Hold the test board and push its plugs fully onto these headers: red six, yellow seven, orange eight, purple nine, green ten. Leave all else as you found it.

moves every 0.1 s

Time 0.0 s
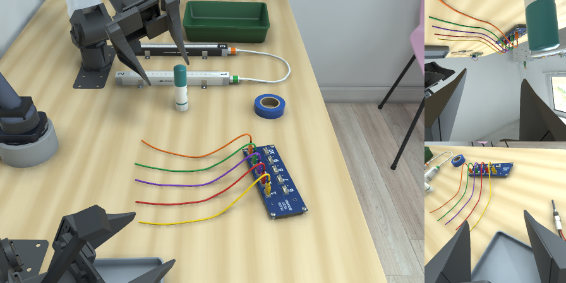C540 R483601326563544564564517425075 L482595411552548430585476547075

R500500500500500500460 L500500500500500500460
R499496501497497498460 L499497499500500505460
R498490502492493496460 L498491497499500512460
R500484502485488492469 L507483492498500519460
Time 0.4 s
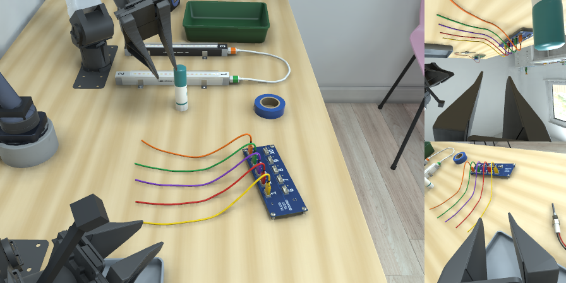C540 R483599326561546565569511428024 L481594410547553429587485547022

R504479504480483489500 L524477486496499524467
R508478506476481487500 L540480482495497526500
R511479507475481486500 L550489480495496525500
R513482510475482486500 L553503481497496524500
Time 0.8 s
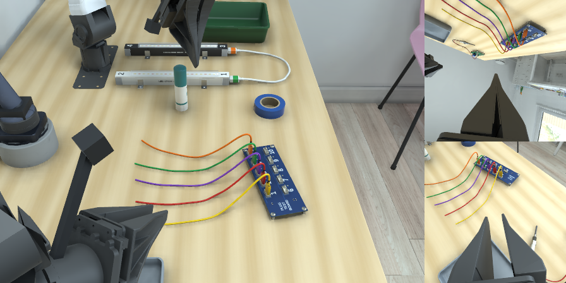C540 R486591329554555564583478449019 L497587403530560426586517549000

R516484513475482486500 L554513481498496524500
R517486517475482486500 L550521483498496525500
R517488518476482486500 L546527484498496525500
R517490519476481486500 L539534486498496525500
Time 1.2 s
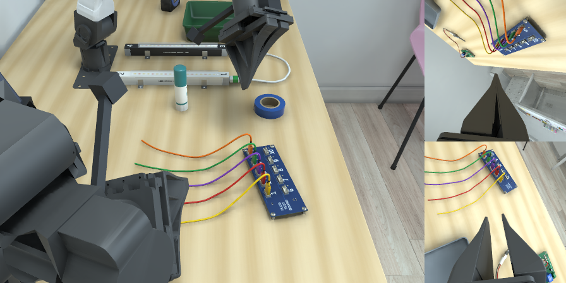C540 R492586336550565557585451482019 L517595395514565425574543551000

R518492520476481486500 L532538489498496524500
R521495522476481486500 L522535493498497519500
R523499522476481486500 L513527497499498513500
R524501523476481486500 L506516500500499508500
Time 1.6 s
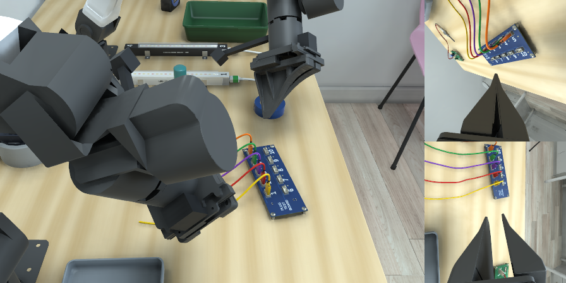C540 R500586345548573548575437521019 L524607393503565424561559553000

R524501523476480486500 L503508500
R525501524477480486500
R525503524477480486500
R524506523477481486500
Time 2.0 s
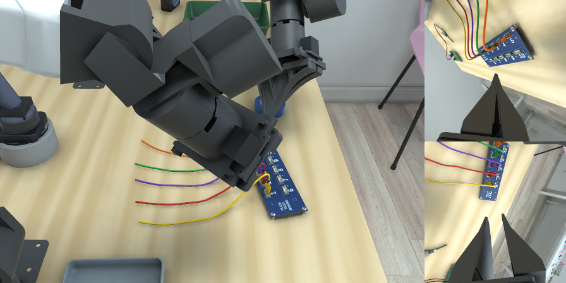C540 R508587354550578537553439559019 L525607393502565424561559553000

R524508523476480485500
R523509522477481485500
R522510522477480485500
R518514519477480486500
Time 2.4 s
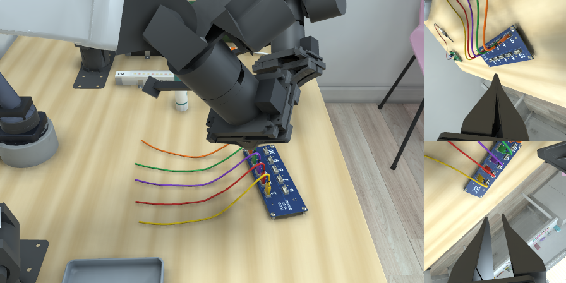C540 R516592362556578526523455586019 L525607393502565424561559553000

R516519517477480487500
R513522514477481488500
R511522512478481487500
R506524509479482488500
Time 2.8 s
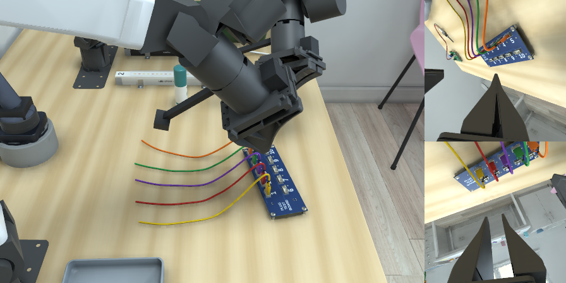C540 R521599367565574519493481598019 L525607393502565424561559553000

R503526507481484491500
R499524504485488494500
R497518502490492497500
R497512500494496499500
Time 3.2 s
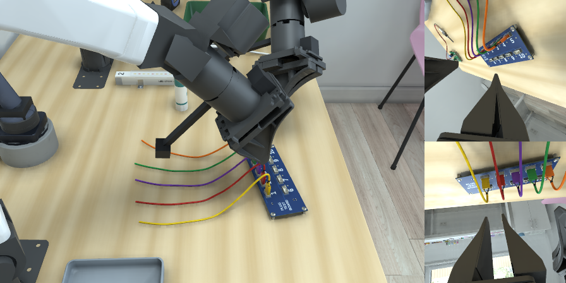C540 R521606368568572516478499598019 L525607393502565424561559553000

R499507500
hold
hold
R503502507501500499500 L502503492499500500500
R506501512502501498500 L502505483499499499500
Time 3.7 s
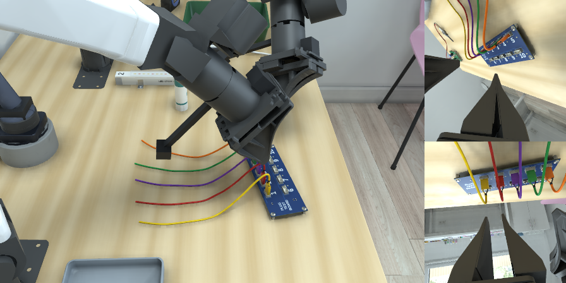C540 R521606370568571516478499598019 L525608391502565424561559553000

R507502513502501499500 L503509476
R507503511 L500515473
R505506508 L496525476501501501500
R503510505501501499500 L494532483502500501500
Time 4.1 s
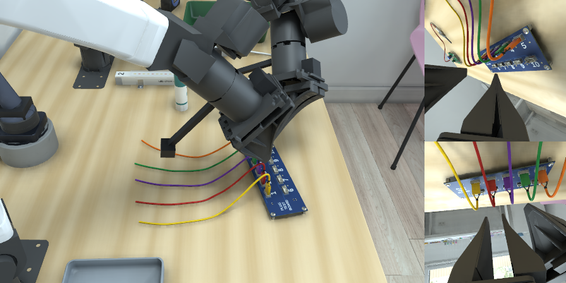C540 R522608373568571516478498598019 L524613382502565424561559553000

R501514502 L494534491502500501500
R498520500 L494532497502500502500
R496521498 L495527500
R497519498 L494525503503500503500
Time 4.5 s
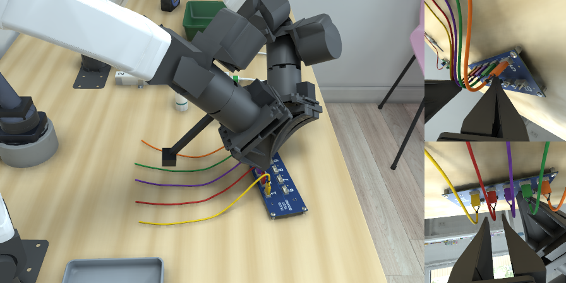C540 R522614373569571516479498598019 L523622381502566425561559553000

R498514499 L488539515511498506500
R498510500500500501500 L482555527518497509500
R499507500 L481558529519497510500
L480558529519497510500
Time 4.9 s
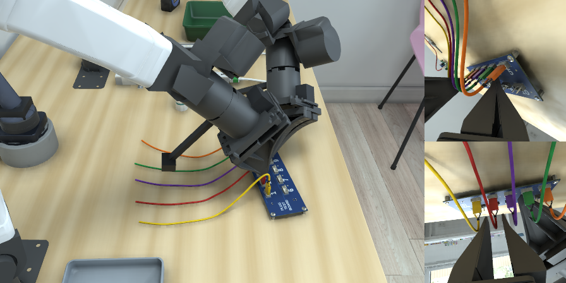C540 R522616373569571516479498598019 L523623381502566425561559554000

hold
R499505500
R499506500
R500509500499500501500
R502513500
R501515499498500502500
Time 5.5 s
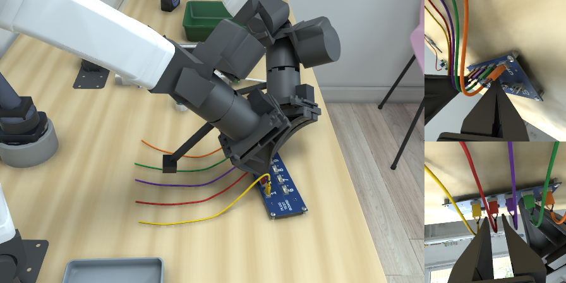C540 R522617373568571516479498598019 L523623381502566425561559554000

R499515499498500503500
R499511499
hold
R500504499
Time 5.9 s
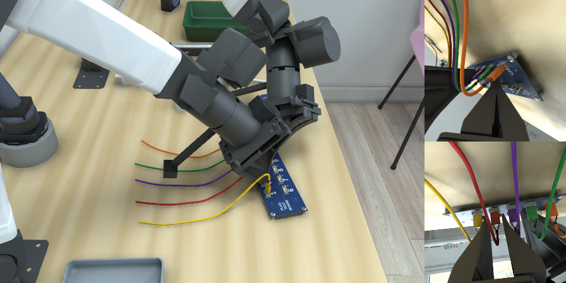C540 R522620372567573515479499598019 L523623381502566425561559554000

R500504499500500501488
hold
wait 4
R511485504503501494500 L469581549530497514500
R521467509507501488500 L458600566538496518500
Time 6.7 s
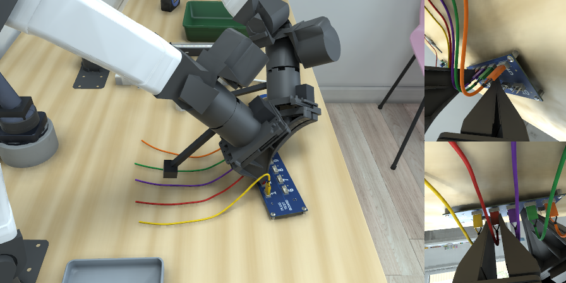C540 R522620372567573515479499598011 L523624382502567426560559555000

R526450513509501484500 L455603568540497518500
R526438515510501482500
R513445508506501490500 L458600567
R500458500501500499500 L460596564538496517500
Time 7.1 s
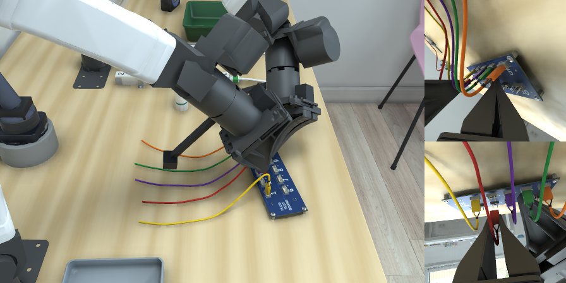C540 R523612373568572516479498598011 L522625382502567426560558555000

R497475498499500502500 L470575547529497513500
L482554532520497509500
R497496498 L483552531519497509500
L481553530
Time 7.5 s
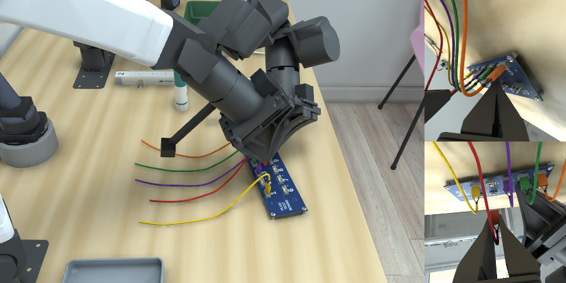C540 R522609373566573516479499598011 L523623381503566425561558553000

R499496499 L481553530
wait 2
R500492498
R502487497
R506487498
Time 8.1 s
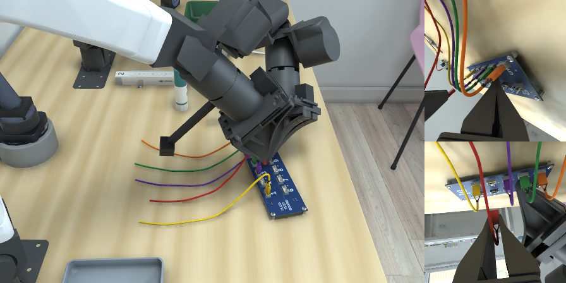C540 R522608372566574515479499598011 L523623381503566425561558554000

R512489498500499499500
R518492499501499498500
R522498499501500497500
R517510497
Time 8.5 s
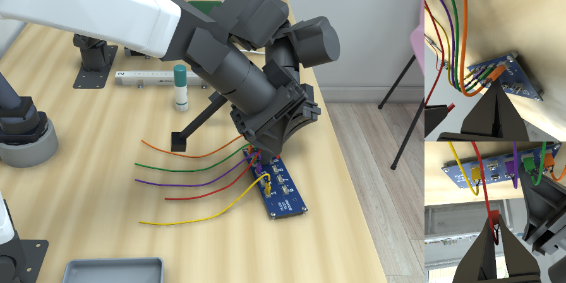C540 R527605371568572516478499598011 L523623381503566425561558554000

R510520496500500500500
R503523496500500501500
R500525496
R499522496499500502500
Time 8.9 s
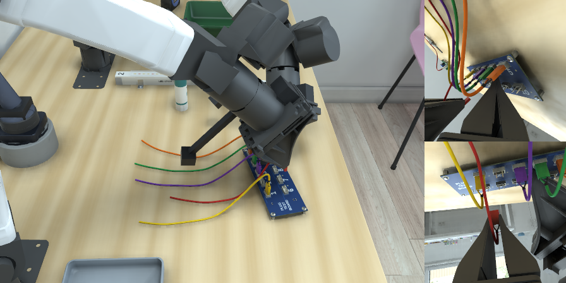C540 R530612370568571516479498598011 L523623381503566425561558554000

R500519496
R500514497
R500512498
R500509498499499501500
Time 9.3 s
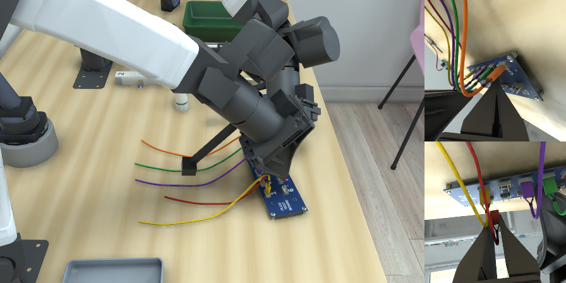C540 R530616369568572515479499598011 L523623381503566425561558554000

hold
hold
hold
R502506496500501501500
R505507494
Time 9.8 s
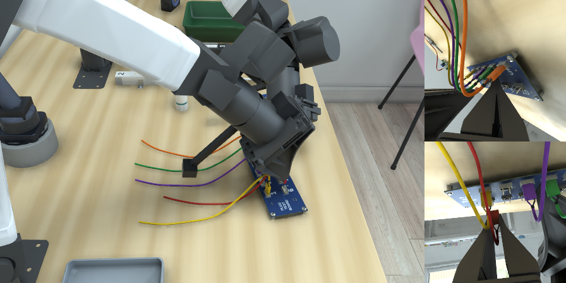C540 R530616369568572515479499598011 L523623381503566425561558554000

R504510495499501501500
R501511498499501502500
R500509499
hold
R500506499499500501500
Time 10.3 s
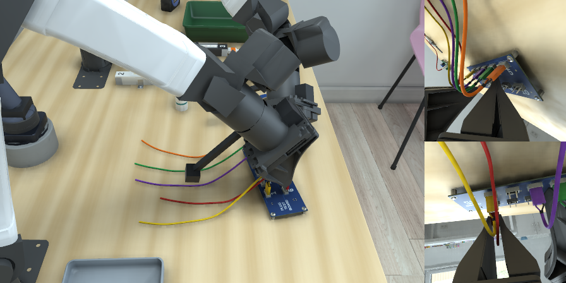C540 R531618368567573514480499598011 L523623381503566425561558554000

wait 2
R498501501500499500500
R496496504
R495496503500499500500
R494496503500499501500
R498495502500499500500
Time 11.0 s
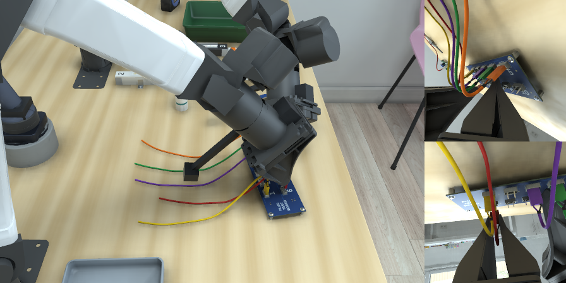C540 R530618369566573515479500598011 L523623381502566425561558553000

R502495500501500499500
R503496500
R503499501501500499500
R503503500500501500500
R501506499
R501507499499500501500
hold
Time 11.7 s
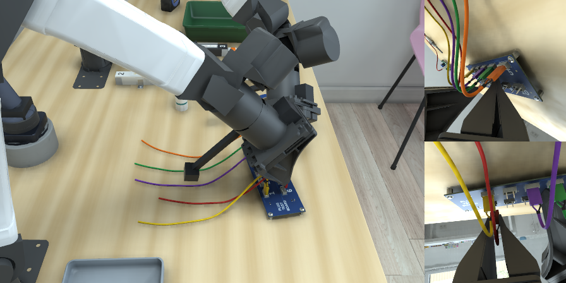C540 R531618368567573515479499598011 L523623381502566425561558554000

hold
R498501499500500501500
R496496500
R495496500499499501500
R495497499
R499496499500500500500
R502494497501501499500
R503496497
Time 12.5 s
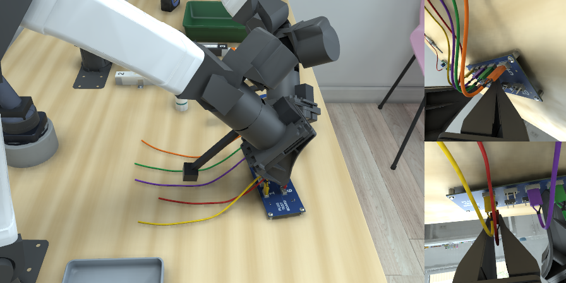C540 R530618368567573515479499598011 L523623381502566425561558554000

R503499498
R501503498500501500500
R500507499499501501500
R499508498
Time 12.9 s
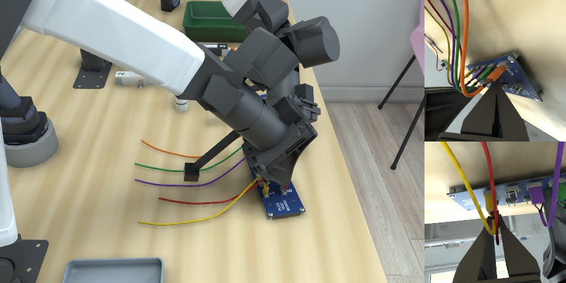C540 R530618368567573514480499598011 L523623381502566425561558554000

hold
hold
R496501501500499501500
R494497502
R493496501499499501500
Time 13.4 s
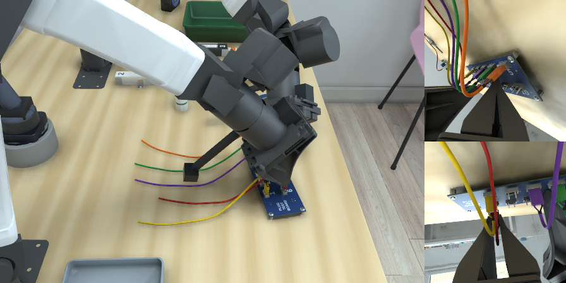C540 R530618368566574515479499598011 L523623381503566425561558554000

R494497502
R498496501500500499500
R503494498501501498500
R504496498
R504499498
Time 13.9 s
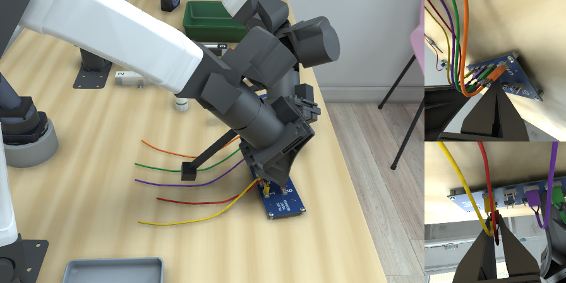C540 R530618368566574514479500598011 L523623381503566425561558554000

R504503497500501500500
R502507497
R501508498499500501500
hold
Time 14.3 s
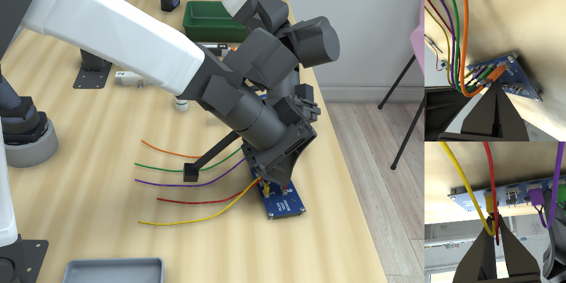C540 R530618368567573514480500598011 L523623381502566425561558554000

hold
R480525494497498511500
R461543489494497520500
R450554483491498525500
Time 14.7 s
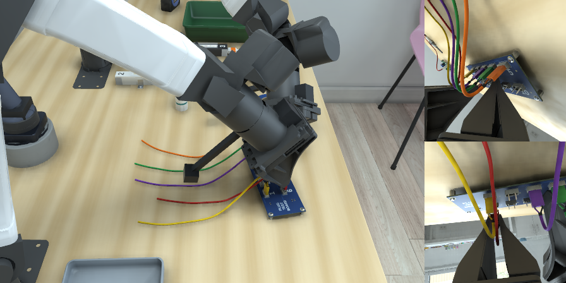C540 R530619368565574515478499598011 L523623381503566425561558554000

R441564476488499529500
R431570467484499533500
R422576459481499537500
R415577454480499541500
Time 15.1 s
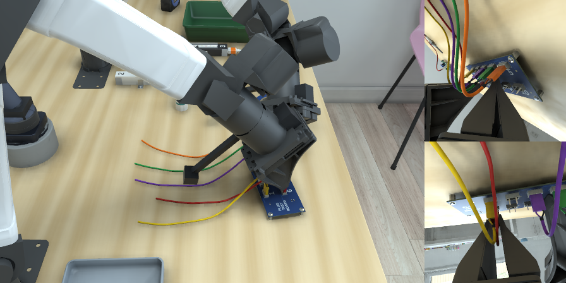C540 R529622368564575514479499598011 L523623381502566425561558554000

R415572456480499540500
R446544474487500524500
R481514492495501507500
R503489502501502496500
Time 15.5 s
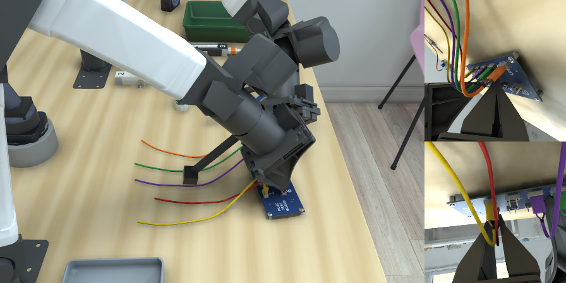C540 R530621368566574513481499598011 L523623381502566425561558554000

R515473509504501490500
R509482507503500494500
R501495503501499498500
R499497502501499499500
R499497502
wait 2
R499497502500500500510
R499497502501500500508
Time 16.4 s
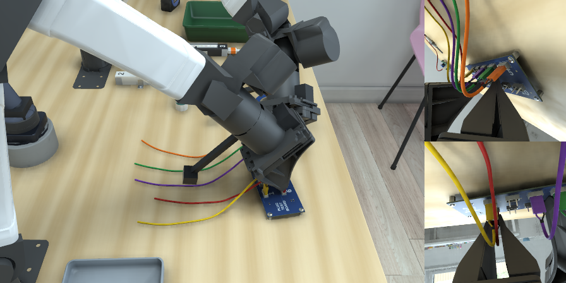C540 R530620368567573513482500598018 L523623381502566425561558554000

hold
R500497502500499499500
R500492501
R500483498
R501472498501499499500
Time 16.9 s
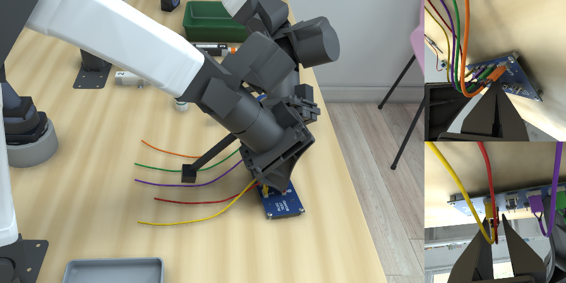C540 R529619368566574512481500598019 L523623381502566425561558554000

R502460499502498498500
R500460499502498497500
R494472499
R488485497501499498500
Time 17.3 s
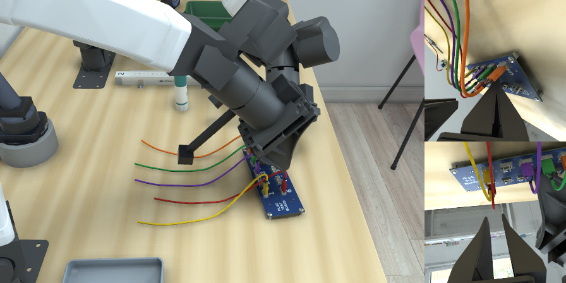C540 R528608368567573515479499598019 L523623381502566425561558554000

R484491495502500497500
R482497494502500497500
R485503496
R491512498
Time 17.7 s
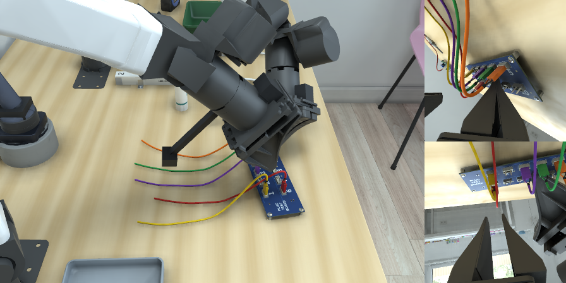C540 R523607366569571517479498598019 L523623381502566425561558554000

R495522499
R497525498500501500500
R498523498499501501500
R498517499
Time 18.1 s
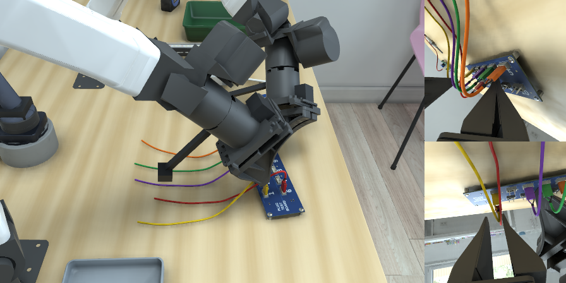C540 R521614365569570516479498598019 L523623381502566425561558554000

hold
hold
R499505499499500501500
hold
hold
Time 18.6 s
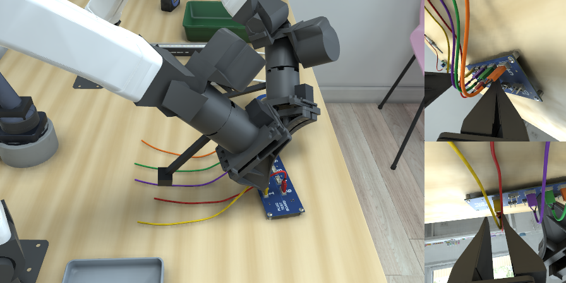C540 R521616365569571516479498598019 L523623381502566425561558554000

R498508495500503501500
R497511491500505500500
R497516492500504501500
R498516496499502501500
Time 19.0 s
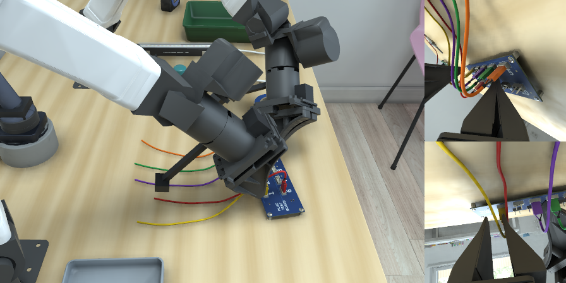C540 R520619363569571514483497598019 L523623381502566425561558554000

R499510504
R499504509499500501500
R503502509
R509500506
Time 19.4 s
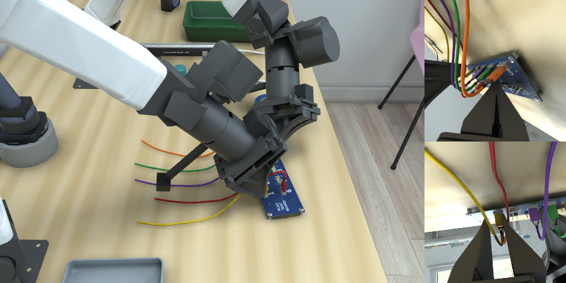C540 R521621365568572513483498598019 L523623381502566425561558554000

R510499504500500500500 L482553530519497509500
R508499505
hold
hold
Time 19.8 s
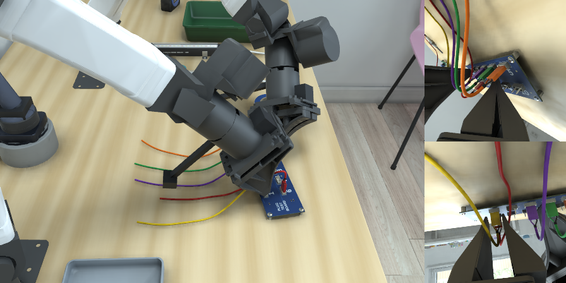C540 R523621367568572514483498598019 L523623381502566425561558553000

hold
R502500501500500500488
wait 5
R503497501500500499500 L473573544527496513500
R506493502501500497500 L463593558536496517500
R514479505504501493500 L451609572544497520500
R523463510506501487500 L443622587550497523500
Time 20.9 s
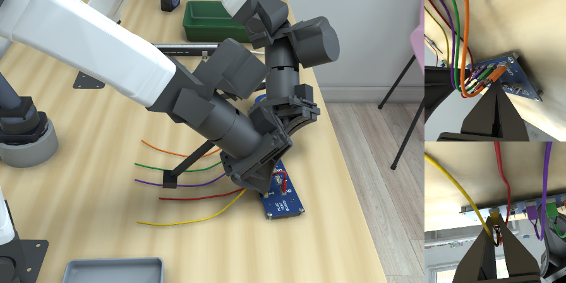C540 R523620366569572513483498598011 L522625382502567426560558555000

R529447513509501483500 L442623589551497523500
R532435514510501481500 L441622588551497523500
R519442508506501489500
R505454501501500498500 L444618585549497522500
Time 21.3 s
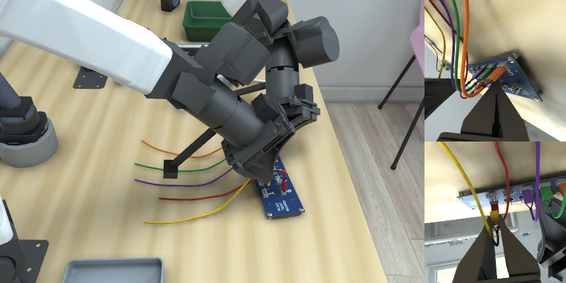C540 R524612367570570514483497598011 L522625382502568426560558555000

R500472498499500501500 L453602571542497519500
R497491496 L463588555534496516500
L473569541526496512500
L481553529520497509500
